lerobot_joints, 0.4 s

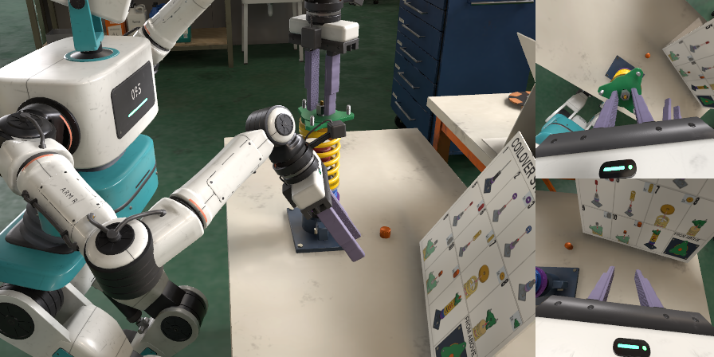R joints 74 41 -64 106 -123 87 50, 582 -169 122, 54 8 -84, 13 -99 -1, 48. L joints 136 4 -125 61 -37 92 99, 504 55 288, 0 0 -100, 83 -56 0, 31. Torso joints 203. Base. Camera 574 -985 670, -15 87 -46, 99 16 -2
{"right_j1.pos": 74.1, "right_j2.pos": 40.9, "right_j3.pos": -63.8, "right_j4.pos": 106.3, "right_j5.pos": -123.3, "right_j6.pos": 87.2, "right_j7.pos": 50.4, "right_grip.pos": 37, "left_j1.pos": 135.5, "left_j2.pos": 4.5, "left_j3.pos": -125.1, "left_j4.pos": 61.0, "left_j5.pos": -37.3, "left_j6.pos": 91.8, "left_j7.pos": 98.6, "left_grip.pos": 25, "t1.pos": 203.0, "forward.pos": 0.0, "left.pos": 0.0, "turn_left.pos": 0.0}

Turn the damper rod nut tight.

{"right_j1.pos": 74.2, "right_j2.pos": 40.9, "right_j3.pos": -63.8, "right_j4.pos": 106.3, "right_j5.pos": -123.2, "right_j6.pos": 87.2, "right_j7.pos": 50.3, "right_grip.pos": 37, "left_j1.pos": 136.4, "left_j2.pos": 3.9, "left_j3.pos": -126.8, "left_j4.pos": 60.9, "left_j5.pos": -35.6, "left_j6.pos": 91.3, "left_j7.pos": 146.0, "left_grip.pos": 12, "t1.pos": 202.5, "forward.pos": 0.0, "left.pos": 0.0, "turn_left.pos": 0.0}
